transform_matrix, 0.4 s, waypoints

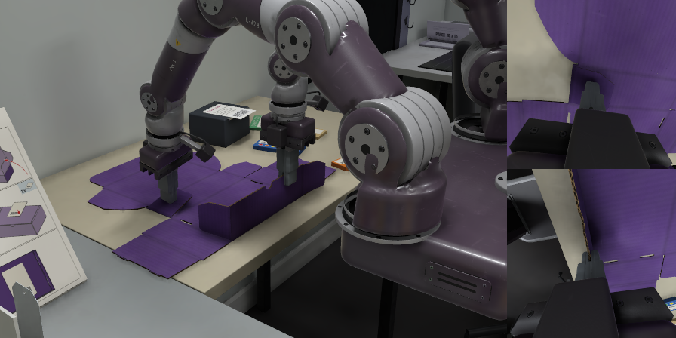R 384 -53 64, 0 0 -100, 100 1 0, 3. L 569 91 29, 17 -13 -98, 0 -99 14, 0. Base. Camera -216 809 543, 57 -72 -40, -79 -62 -1
right matrix: -0.006 1.000 -0.004 0.384 1.000 0.006 0.004 -0.053 0.004 -0.004 -1.000 0.064; gripper: 0.003
left matrix: 0.985 -0.002 0.175 0.569 0.022 -0.991 -0.134 0.091 0.173 0.136 -0.975 0.029; gripper: 0.000
base: 0.000 0.000 0.000

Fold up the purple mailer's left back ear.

right matrix: 0.024 1.000 -0.009 0.384 1.000 -0.024 -0.004 -0.054 -0.004 -0.009 -1.000 0.084; gripper: 0.040
left matrix: 0.981 -0.089 0.173 0.557 -0.071 -0.991 -0.110 0.135 0.182 0.095 -0.979 0.077
